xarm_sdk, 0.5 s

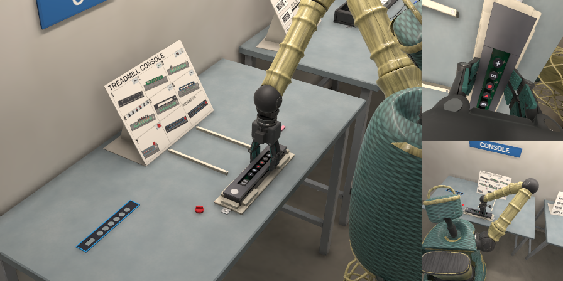R 497 -167 45, -1 0 -100, -98 22 1, 58. Base. Camera 136 1309 1171, 29 -77 -57, -94 -35 0
arm.set_servo_cartesian([496.8, -167.4, 45.4, 179.3, 0.0, -102.5])
arm.set_gripper_position(441)
base.move(0.0, 0.0, 0.0)

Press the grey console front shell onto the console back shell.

arm.set_servo_cartesian([496.6, -166.7, 32.7, 180.0, -0.1, -102.6])
arm.set_gripper_position(370)
